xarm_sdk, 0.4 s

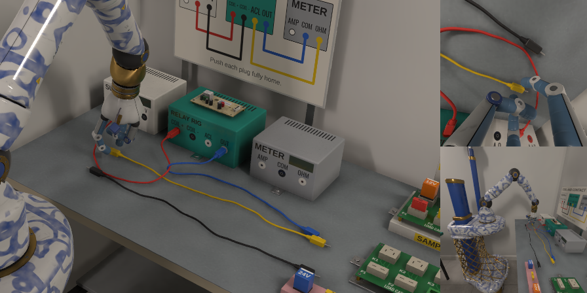R 529 130 32, 0 17 -99, 0 99 17, 33, tips 0 27 107, 20 11 146, -20 11 147. Base. Camera -469 -754 863, 72 45 -53, 55 -83 6
arm.set_servo_cartesian([529.4, 130.3, 32.3, 170.5, 0.1, 179.7])
arm.set_gripper_position(195)
arm.move_thumb(0.0, 27.0, 107.5)
arm.move_index(20.2, 11.2, 146.4)
arm.move_middle(-19.8, 11.0, 146.6)
base.move(0.0, 0.0, 0.0)

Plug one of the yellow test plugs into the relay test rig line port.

arm.set_servo_cartesian([539.0, 132.6, 19.4, 170.5, 0.0, 180.6])
arm.set_gripper_position(194)
arm.move_thumb(0.0, 26.9, 107.5)
arm.move_index(20.8, 10.8, 146.1)
arm.move_middle(-20.2, 11.1, 146.2)
base.move(0.1, 0.0, 0.0)
